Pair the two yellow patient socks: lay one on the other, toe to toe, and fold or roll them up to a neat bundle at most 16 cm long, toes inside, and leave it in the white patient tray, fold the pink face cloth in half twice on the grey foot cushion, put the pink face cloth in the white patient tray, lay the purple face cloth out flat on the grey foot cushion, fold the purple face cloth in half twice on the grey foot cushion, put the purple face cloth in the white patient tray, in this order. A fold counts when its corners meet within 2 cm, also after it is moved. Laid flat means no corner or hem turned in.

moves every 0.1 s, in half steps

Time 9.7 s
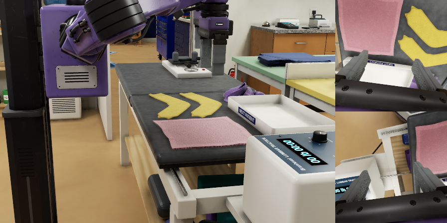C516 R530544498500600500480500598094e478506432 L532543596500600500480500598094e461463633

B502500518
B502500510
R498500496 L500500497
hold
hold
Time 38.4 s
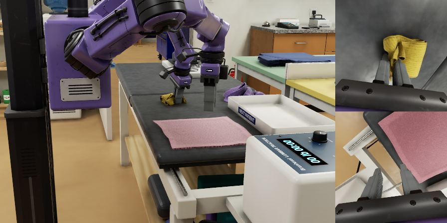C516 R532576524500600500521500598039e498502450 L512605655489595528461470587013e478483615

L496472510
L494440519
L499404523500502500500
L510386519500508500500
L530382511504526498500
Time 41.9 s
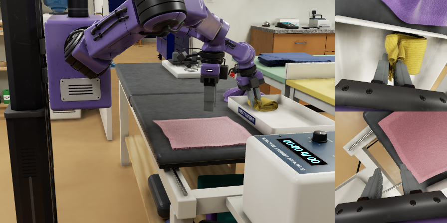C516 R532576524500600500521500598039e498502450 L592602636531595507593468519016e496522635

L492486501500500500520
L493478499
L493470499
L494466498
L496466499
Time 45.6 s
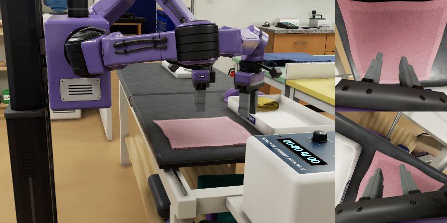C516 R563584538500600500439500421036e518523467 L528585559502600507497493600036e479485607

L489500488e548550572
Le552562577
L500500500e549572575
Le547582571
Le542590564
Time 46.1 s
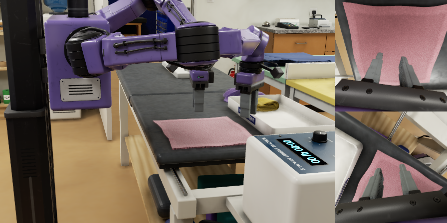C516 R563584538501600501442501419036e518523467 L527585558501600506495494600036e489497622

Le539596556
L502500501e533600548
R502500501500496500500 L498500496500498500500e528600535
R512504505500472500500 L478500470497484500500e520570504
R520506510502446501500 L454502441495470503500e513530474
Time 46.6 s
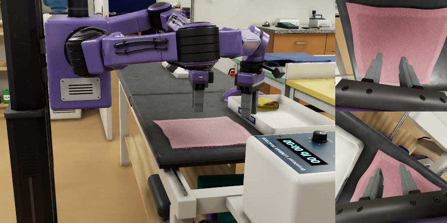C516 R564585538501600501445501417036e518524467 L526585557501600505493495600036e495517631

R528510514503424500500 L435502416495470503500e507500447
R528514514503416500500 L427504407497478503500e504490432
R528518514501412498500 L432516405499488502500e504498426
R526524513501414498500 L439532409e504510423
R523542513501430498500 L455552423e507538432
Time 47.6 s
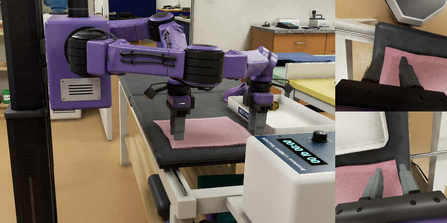C516 R571600543499600503522503403036e522536474 L509600529499600503478496597036e497525608

L500506497
hold
hold
R500500500
R500510500 L500510500
R497528500502500501500 L501528498
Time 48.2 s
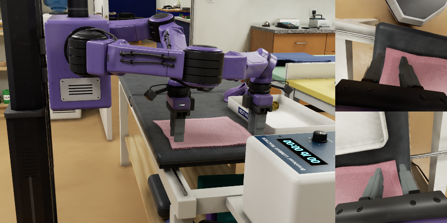C516 R571601543500600503522503402036e522536474 L510600529499600503478497597036e497525608

R496540502 L503542497498500499500e501526498
R496542502 L501544496e502532494
R497532503 L500534500e502524501
R498518506502500501500 L499520504500500500500
R498508509502500501493 L498510509502500501493
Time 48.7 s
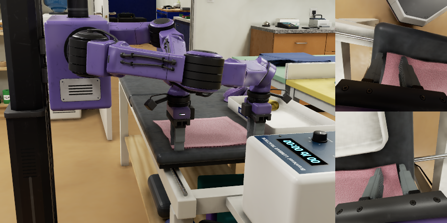C516 R570607543499600504522504403036e522539474 L510607529499600503478497597036e498530607

R496506510 L496506510
R498506511502500501492 L498506511503500500491
R498506511503500500500 L497506513503500500500
R498506511503500500493 L497506513503500500492
R497504513 L498506514503500503500
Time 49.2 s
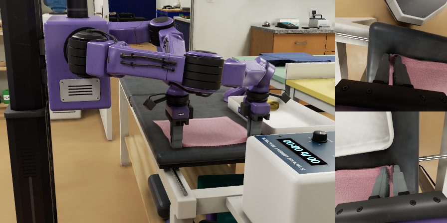C516 R570607545499600506522506403013e522540475 L509607531500600505478495597013e498529608

R496504510502500501493 L498506511503500503493
R499504507502500501493 L499504510502500501493
R500504503
hold
hold
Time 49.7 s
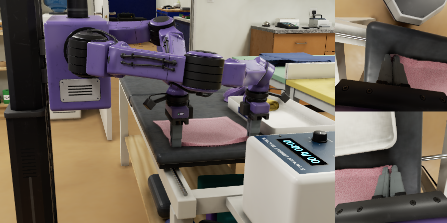C516 R569607546498600507522507403006e522540476 L509607532499600506478494597006e498528609

L500504503500500500490
hold
hold
R498472514496500499500 L497472516497500500500
R495438530491500498500e509470526 L493438532492500501500e501464554
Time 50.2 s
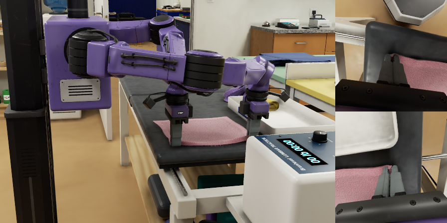C516 R569606547498600506522506403006e522539476 L509605533499600505478495597005e498528609

R489404552489500498500e514452547 L489406552487500499500e497448585
R484390566486500498490e515444564 L486392567486500498500e490444606
R481394582484500497500 L481396585487500497500e481446619
R479408593484500497500 L478406598487500497500e470456634
R476432609484500497500 L475430614486500498500e458474644
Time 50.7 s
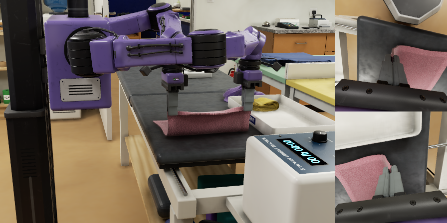C516 R566585563500600496522496403005e525529489 L506585549502600495478506597005e495517631

R474458621484500497500 L471458624486500498500e446494655
R471494627484500497500 L470494628486500498500e436520654
R471526624486500495500 L471526624486502498500e428542645
R473556609486500495500 L474556611486502498500e426558627
R477572592487500494500 L478574595489502498500e429570605
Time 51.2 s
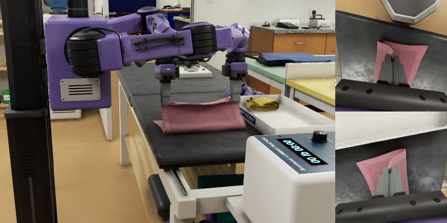C516 R561587587502599484522484404005e523527518 L500587573503599484479517596004e483521661

R485572569488500495500 L482574572490500499500
R489564549 L488564550491500498500
R495542527 L492540527
R498522511498500499500
hold
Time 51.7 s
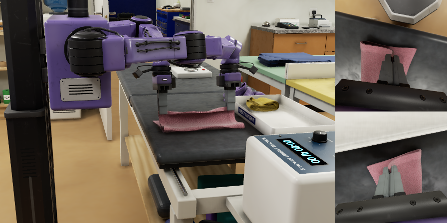C516 R559597595504598480521480404004e517533533 L498597582504598479479521595004e474531673

L500502500
hold
hold
hold
R495516512 L496516510
R493530523500498500500 L493530520500498500500
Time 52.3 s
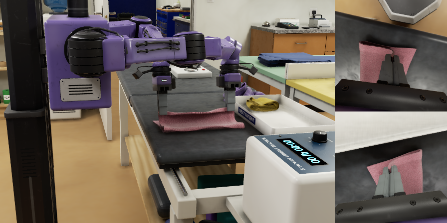C516 R559598596504598480521480404004e517534533 L498599582504598480479521596004e473531673

R489538530 L490538529
R492534530498498499510 L492536527500498500510
R493522520498498499504 L494522519500498500504
R497510513500498500509 L495510512500498500505
R496496510503500500500 L496494510502500501500
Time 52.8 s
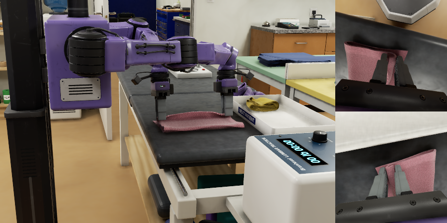C516 R557604601504598480522479405019e512538541 L497604587505598479478521595019e469534676

R497486516506500500508 L495486514504500501507
R496478520510500501500 L496480520509500502500e495486503
R493478523511500502500 L494480522511500502500e498484499
R494490524516500503500 L494490524516500503500e505488494
R494504524517500505500 L496502526519500503500
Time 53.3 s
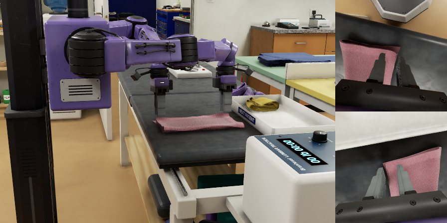C516 R556600605503599486523486404027e512537540 L496601591503599485478515596026e468531677

R496516526520500504500 L495514527520500504500
R496520523519500506503 L496520523520500504503
R495504514517500505500 L497504513517500505500
R499482502513500503504 L499482502513500503504
R503458487 L502458489509500502500
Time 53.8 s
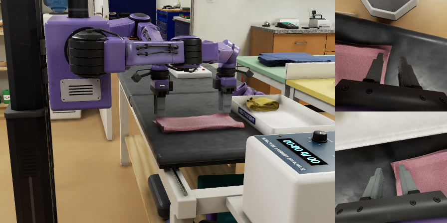C516 R556601608500600499523499403034e515537536 L495601594500600498477502597033e472528674

R503446479504500501500e524476457 L503448479e520464477
R503456481 L503458481e513476485
hold
hold
hold
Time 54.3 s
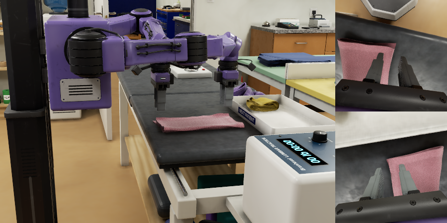C516 R556595605500600500523500403034e518534531 L496595592500600500477500597033e474524671

hold
hold
R488470489503518500500 L501496498501518498500
R473442479503536500500 L498494499501538498503
R455424460504558498500 L498494496503552497500
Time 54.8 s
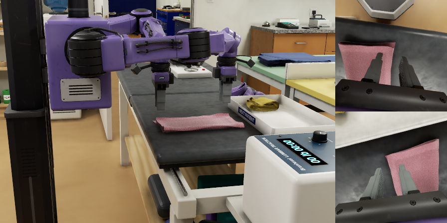C516 R554589604500600501511501401034e519531528 L496594592500600500489500599036e475523671

R435430443504570501503 L497496495503558497500e503514503
R422452428504578501500e521432391 L497498495501560496500
R414476419506582502500e514440387 L497500495501560496503
R410494415506582502500e506448393 L495502496503560497500
R407502412506584502505e496446398 L495504496503560497500
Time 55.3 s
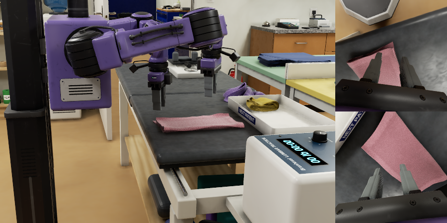C516 R538582589502600505458506409043e523517506 L495594591503600501531499595039e475527671

R407506412505584504500e488448407 L497506495504560495500
R407508412505584504500e482448415 L498508496502560494505
R407510412505582504500e477448421 L498506496501560496500
R407510412504582501500e473450428 L498506499503560497500
R407516415503576503500 L498508499503560497500
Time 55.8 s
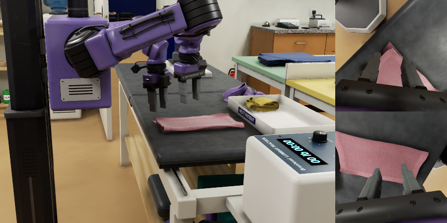C516 R521583574505600507418508443042e520507488 L495595590506600500565496576044e475531672

R407528424503566503503 L498508499503560497500
R417550443502544501500 L501508498501560496500
R427568465502524501500e503506503 L500508500501560496500e495522506
R445572486e514520523 L500510500501554496500e493524505
R463564500e516524530 L500510500503548497500e495524503
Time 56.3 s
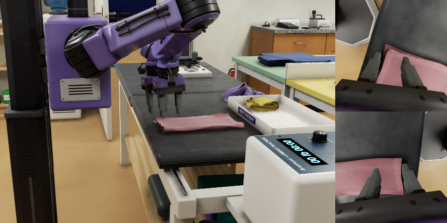C516 R504594563507599507405509471045e518504484 L495597590509600498592493539044e474535673

R480540504e511516523 L501508498501532498500
R490522502499500502500
R496506502 L500502500
hold
hold
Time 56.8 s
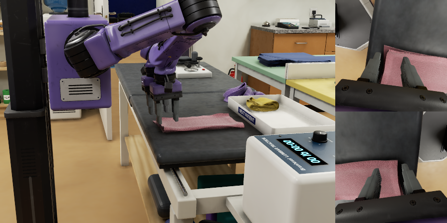C516 R502598563506600507405508471045e519506488 L495598590509600498595492529044e474537673

R500522503500496500500 L498522499501496498500
R500544506500494500500 L497544497501494498500
R501554508 L497554497500494500500
R502548507e514532518 L498548499
R505532507503498497500 L502532501500498497500
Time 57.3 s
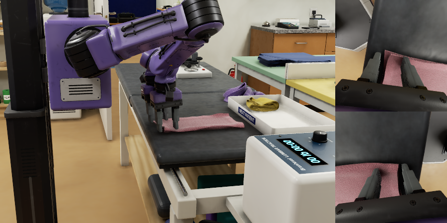C516 R503606565506600507405508468045e521510491 L494606589509600498594492532044e474540672

R507516504504500495492 L504516501501500496493
R510506504502500494500 L507506504501500493500
R510504504502500494488 L510504504502500494491
R512504505502500494500 L512504505502500494500
R513502503502500494492 L512504505502500494492
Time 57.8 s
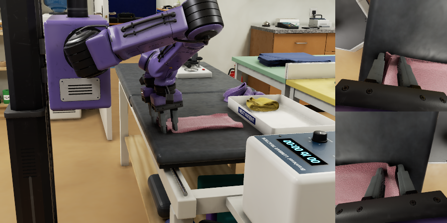C516 R504607566511599509406513468022e522511492 L496607590514599500594487532022e474541672

R513502503502500494500 L513504506e497508500
R513502503502500494493 L512502505501500496493
R513502503502500494500 L512502505502500494500
R511502502501500496492 L512502505502500494492
R509502502501500496492 L510502504501500496492
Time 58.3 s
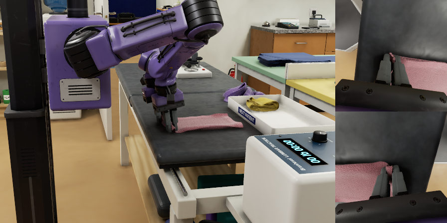C516 R506607566514598511407517469012e521510492 L498607590518598501593483532009e474542672

R507502501500500497494 L507502504501500498495
R504502501500500500494 L506502502500500500495
R503502500499500502495
R503502500499500502495
R503502500500500500495
hold
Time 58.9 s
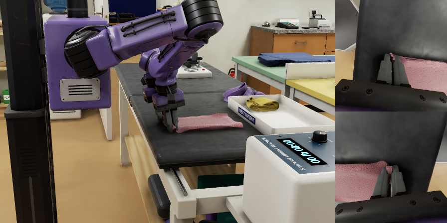C516 R507606567515598511407518469009e521510492 L499607591518598501593482531007e474541672

R501504498
hold
hold
R513476501498500506500 L510474504499500504500
R524448503495500512500e491482476 L524444506496500510500e499468504
R540420506494502516500e487476467 L540416509497500516500e499454504
